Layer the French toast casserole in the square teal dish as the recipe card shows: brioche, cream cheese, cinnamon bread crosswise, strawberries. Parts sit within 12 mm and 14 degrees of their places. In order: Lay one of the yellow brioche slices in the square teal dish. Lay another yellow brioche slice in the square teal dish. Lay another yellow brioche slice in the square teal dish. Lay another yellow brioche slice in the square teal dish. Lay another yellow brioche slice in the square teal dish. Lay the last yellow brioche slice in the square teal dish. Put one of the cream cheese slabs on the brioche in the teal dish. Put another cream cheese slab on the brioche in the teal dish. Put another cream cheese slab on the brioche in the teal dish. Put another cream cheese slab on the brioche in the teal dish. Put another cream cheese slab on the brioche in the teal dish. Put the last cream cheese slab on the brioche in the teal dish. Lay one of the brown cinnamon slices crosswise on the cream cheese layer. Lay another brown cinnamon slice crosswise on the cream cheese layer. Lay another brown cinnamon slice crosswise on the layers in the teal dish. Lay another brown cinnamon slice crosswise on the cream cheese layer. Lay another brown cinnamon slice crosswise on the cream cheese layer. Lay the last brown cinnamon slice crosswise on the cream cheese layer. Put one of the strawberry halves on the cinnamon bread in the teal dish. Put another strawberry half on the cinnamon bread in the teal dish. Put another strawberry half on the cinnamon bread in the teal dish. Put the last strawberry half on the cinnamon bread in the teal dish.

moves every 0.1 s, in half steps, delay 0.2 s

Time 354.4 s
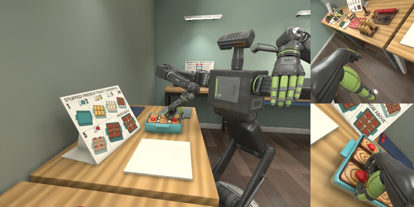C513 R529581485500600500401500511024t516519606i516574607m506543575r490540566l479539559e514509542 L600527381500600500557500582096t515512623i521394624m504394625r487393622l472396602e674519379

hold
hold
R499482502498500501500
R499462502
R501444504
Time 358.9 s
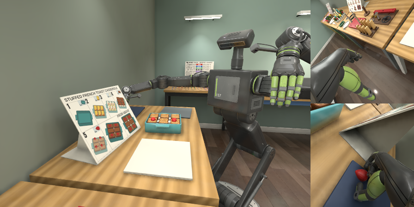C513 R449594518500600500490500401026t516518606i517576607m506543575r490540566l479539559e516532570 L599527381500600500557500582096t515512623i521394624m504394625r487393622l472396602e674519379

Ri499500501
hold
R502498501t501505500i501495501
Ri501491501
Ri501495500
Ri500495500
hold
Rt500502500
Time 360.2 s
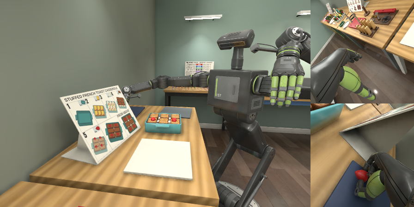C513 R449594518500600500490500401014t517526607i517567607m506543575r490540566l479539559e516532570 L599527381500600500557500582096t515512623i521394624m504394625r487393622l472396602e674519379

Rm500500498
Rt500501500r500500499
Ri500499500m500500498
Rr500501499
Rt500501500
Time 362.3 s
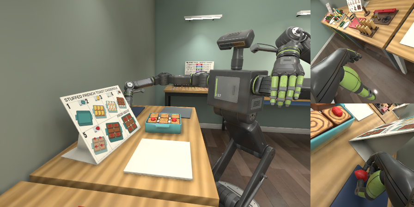C513 R459584522500600500504500400012t517527607i518564608m506543572r490541564l479539558e520526582 L599527381500600500557500582096t515512623i521394624m504394625r487393622l472396602e674519379

R620462483499428498500
R622468476499430498500
R621472472499430498500
R622478470499428498500r500499501
R621484466501428498500e484490471
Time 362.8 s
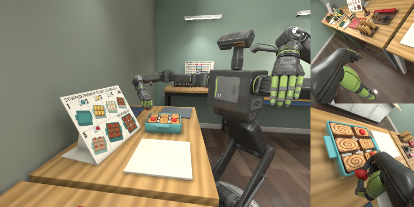C513 R490573519499600500562501421012t517527607i518564608m506543572r490541564l478539558e524522590 L599527381500600500557500582096t515512623i521394624m504394625r487393622l472396602e674519379

R621492466501432498500e483486467
R617500467499440498500
R601514473499454498500
R573526485499470496500
R544526494499484496500
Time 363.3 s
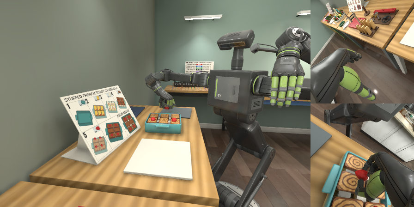C513 R523571510498600500596501474012t517527607i518564608m506543572r490540565l478539558e521520583 L599528381500600500557500582096t515512623i521394624m504394625r487393622l472396602e674520379

R518514499
hold
hold
hold
R498506501500516500500
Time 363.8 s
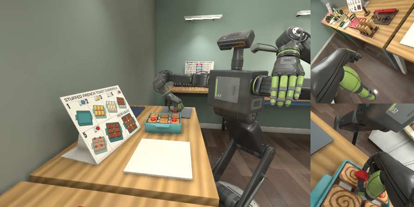C513 R533575508500600500599500488012t517527607i518564608m506543572r490540565l478539558e519522580 L599527381500600500557500582096t515512623i521394624m504394625r487393622l472396602e674520379

R496516501500532500500
R499524502500530500500
R501526502500518500500i500499500
R501516502500508500500t500499500i500502500m500501501
Rt499495500i499506500m500501502r500500501l501500501
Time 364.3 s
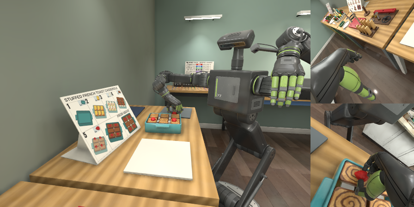C513 R533579508500600500596500471012t517527607i518564608m506543572r490540565l478539558e521524584 L599527381500600500557500582096t515512623i521394624m504394625r487393622l472396602e674520379

Rt499493501i499509500
Rt499494500i499508500m500500501
hold
Rt500499499
hold
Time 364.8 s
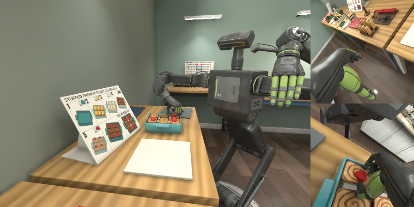C513 R533581508500600500595500468023t516520607i516573608m506544574r490540566l479539559e521525584 L599527381500600500557500582096t515512623i521394624m504394625r487393622l472396602e674520379

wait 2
R501472502e501486502
R492450502501504502500e503476505
R451464511501518502500e507486513
R411490522500536500500e512504522
R398498527500552500500e519502534
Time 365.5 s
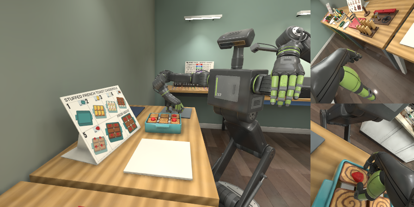C513 R532577508500600500595500468025t516519606i516575608m506544574r490540566l479539559e521521585 L599527381500600500557500582096t515512623i521394624m504394625r487393622l472396602e675519379

R404502528500564500500e522504538
R410502526501568502500e521506534
R414502525501568502500t500499500i500501499e520500530
R414502525501570502500
R412502526501570502500i500501500
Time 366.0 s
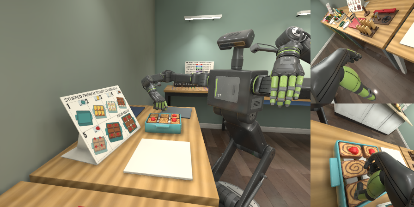C513 R506575514500600500567500425025t516519606i516575608m506544574r490540566l479539559e526523593 L599527381500600500557500582096t515512623i521394624m504394625r487393622l472396602e674519379

R413504523501568502500
R411504524501568502500
R411504522501570502500
R411504517501570502500
R413506515501568502500e495490491
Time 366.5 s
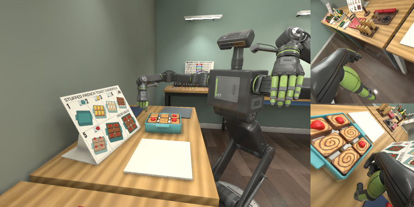C513 R482576521501600500506500400027t516518606i516576608m506544574r490540566l479539559e529523597 L599527381500600500557500582096t515512623i521394624m504394625r487393622l472396602e674519379

R412506511501568504500
R411506507501570504500
R409510501501568502500
R407512492501564502500
R409516483502556501500e462492425
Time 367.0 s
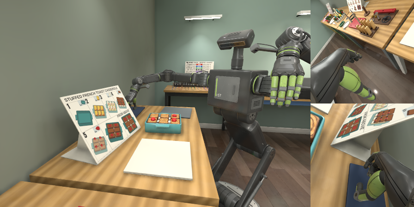C513 R457578526501600500443500418027t516518606i516576608m506544574r490540566l479539559e526522593 L599527381500600500557500582096t515512623i521394624m504394625r487393622l472396602e674519379

R427520474503540503500e463496423
R449518470501526504500e472504435
R476512479501512502500e485504460
R496504493
hold
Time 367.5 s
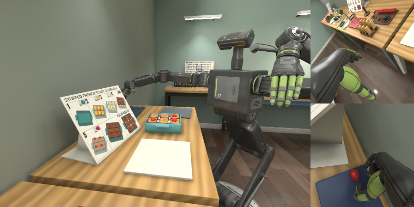C513 R435583521501600500413501451027t516518606i516576608m506544574r490540566l479539559e517521575 L599527381500600500557500582096t515512623i521394624m504394625r487393622l472396602e674519379

hold
R504524499501496502500
R504548499501492502500
R504550499
R502538499
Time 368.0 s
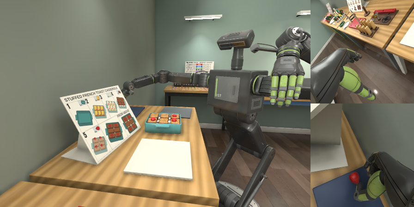C513 R434585520500600500413500451027t516518606i516576608m506544574r490540566l479539559e517522574 L600527381500600500557500582096t515512623i521394624m504394625r487393622l472396602e674519379

R502520501
hold
R504502501
hold
R502502501
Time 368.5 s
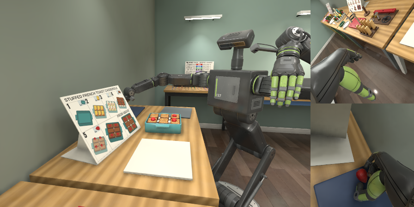C513 R434594520499600500414500449026t516518606i516576607m506544574r490540566l479539559e516526573 L599527381500600500557500582096t515512623i521394624m504394625r487393622l472396602e674519379

R502500501
hold
Rt501505500i501495501
Rt500504500i500499500
Rt500501500i500499500m500500499r500500499l500500499
Rt500499500i499500500m500500498r500501498
R502498501t500499500i500499500m500500498l500501498
Rm500500498r500500498
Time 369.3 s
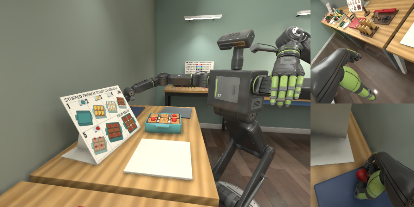C513 R434594520500600500414500449022t516522606i517574607m506544574r490540566l479539559e516527573 L599527381500600500557500582096t515512623i521394624m504394625r487393622l472396602e674519379

Rt500501500
hold
hold
Rt500501500i500499501
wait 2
Rt500501500i500499500
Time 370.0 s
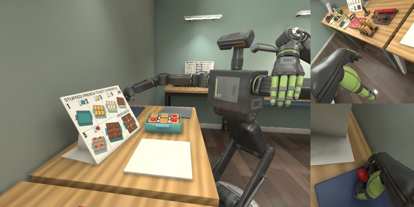C513 R434594520500600500414500449022t516521606i517573607m506544571r491540563l479540557e516526573 L599527381500600500557500582096t515512623i521394624m504394625r487393622l472396602e674519379

hold
Ri500499500
hold
Ri500499500
Rt500501500
hold
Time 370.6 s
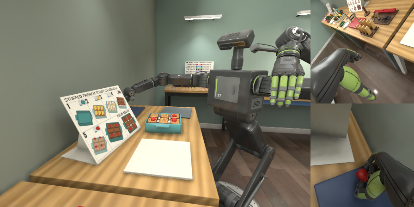C513 R434594520500600500414500449020t516523606i517571607m506544571r491540563l479540557e516526573 L599527381500600500557500582096t515512623i521394624m504394625r487393622l472396602e674519379

Ri500499500
hold
hold
Rt501501500
hold
Ri500499500
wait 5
Rt500501500m500500499
hold
Rl500500499
Ri500499500
Rr499501499
hold
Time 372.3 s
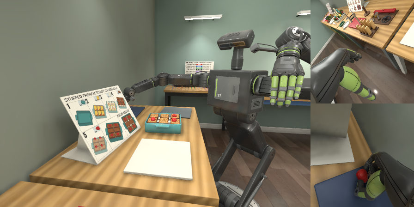C513 R434594520500600500414500449016t517525606i517569607m506544570r491540563l479540556e516526573 L599527381500600500557500582096t515512623i521394624m504394625r487393622l472396602e674519379

Ri500499500
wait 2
R502494501t500501499
R504488501i500499500
R520474507t500501500
R542460510498502501500
R573452501498506501500t500501500
R603452491500510500500i500499500e534464565
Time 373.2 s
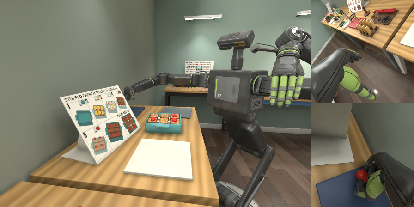C513 R436592521500600500414500449015t517526606i517568607m506544570r490541562l479540556e517525576 L599527381500600500557500582096t515512623i521394624m504394625r487393622l472396602e674519379

R618458483500512500500e534468557
R623464480499512498500e532484549
R625472479501510498500t500501500i500499500
R625474481501508498500
R626478483
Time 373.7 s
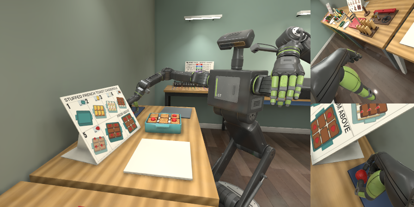C513 R463580518499600499410499457014t517526606i517568607m506544570r490541562l479540556e526517592 L600527381500600500557500582096t515512623i521394624m504394625r487393622l472396602e674519379

R620482485
R599490490i500499500
R573494493
R538498496t500501500
R512500499
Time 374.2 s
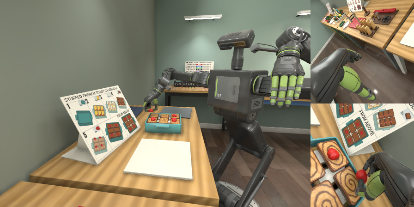C513 R495575513499600500408499461014t517527606i517567607m506544570r490541562l479540556e531518599 L600527381500600500557500582096t515512623i521394624m504394625r487393622l472396602e674519379

Ri500498500
hold
R502502501500502500500t500502500e499490496
R502512499500504500500e496492493
R500522500499504498500 Le502496501
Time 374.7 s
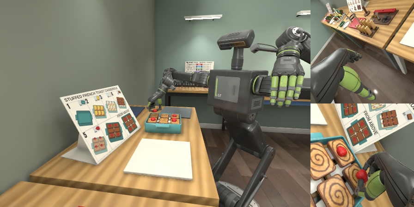C513 R500575513500600500408500461013t517527606i517566608m506544570r490541562l479540556e531518599 L599527381500600500557500582096t515512623i521394624m504394625r487393622l472396602e674519379

R500526500
R501522502
R502514501t500499500i500501500m500500501r500500501l500500501
Rt500495500i500505500m500500503r500500502l500500502
Rt499492500i499508500m500500504r500499503l501499503
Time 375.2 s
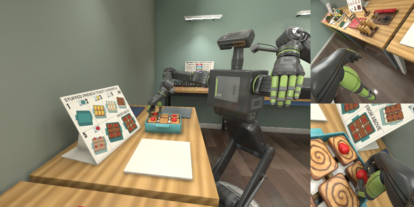C513 R500581512501600500407501463012t517528607i517566608m506544570r490541562l479540556e530517597 L599527381500600500557500582096t515512623i521394624m504394625r487393622l472396602e675519379

Rr500500502
Rr500500502l500500501
Rr500500501l500500501
hold
hold
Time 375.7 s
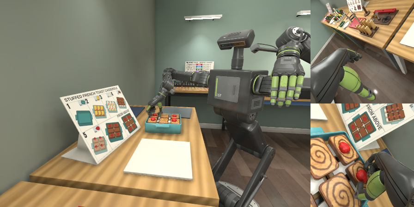C513 R500581512500600500407500463024t516520607i516574608m506544574r490540566l478539559e530518597 L599527381500600500557500582096t515512623i521394624m504394625r487393622l472396602e675519379

hold
R501474502
R499446502500502500500t499495502i499506502
R501420512500506500500t500490511i499514515
R507404525500510500500t500482516i499527516
R508396539500514500500t500474513i500524510
R509396551500518500500t501480506
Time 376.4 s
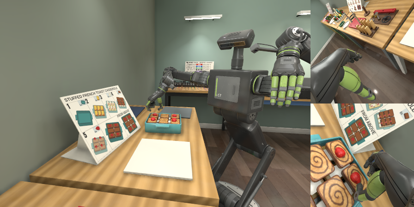C513 R500571513500600500406500465032t516515610i515581614m506544574r490540566l479539560e531516599 L599527381500600500557500582096t515512623i521394624m504394625r487393622l472396602e675519379

R512398559500520500500t500488500
R513402563502520499500t499496499i500501500
R511406565502518499500
R511414565502516499500
R509432556502512499500
